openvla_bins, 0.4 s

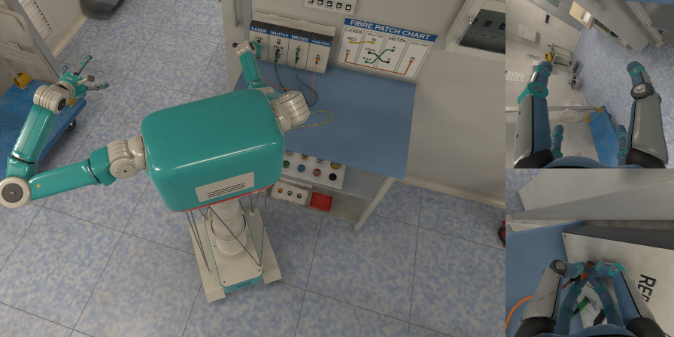R 26 -594 1816, 28 -30 91, 84 -39 -38, 3, tips 0 -13 121, 6 0 117, 0 4 117, -14 0 122. L -582 -320 1261, 11 -53 84, 91 38 12, 126, tips 0 73 123, 73 0 123, 0 -73 123, -73 0 123. Base. Camera 1364, -1 -49 -87

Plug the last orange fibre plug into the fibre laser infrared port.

127 132 126 128 128 128 0 128 129 128 128 128 128 128 128 128 128 128 128 128 128 128 128 128 128 255 128 128 128 128 128 128 128 128 128 128 128 128 128 128 128
